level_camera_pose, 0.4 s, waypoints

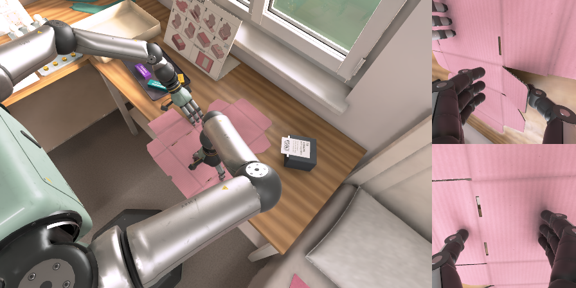R 2 897 394, -1 100 0, -69 -1 72, 111, tips 0 -66 145, 23 63 147, 0 63 147, -23 63 147. L -77 869 621, 44 85 -30, -49 51 71, 59, tips 0 40 145, 23 -37 147, 0 -37 147, -23 -37 147. Base. Camera 1696, 3 87 49, 100 -3 0
R501724349499600500431499572111t500500500i500500500m500500500r500500500 L481717405544585470451551571059t500500500i500500500m500500500r500500500 B500500500

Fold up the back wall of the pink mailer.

R501728348499600499431500573096t500506502i500499500m500501501r500499500 L484714401525595484438529573042t500486499i500508499m500508499r500508499
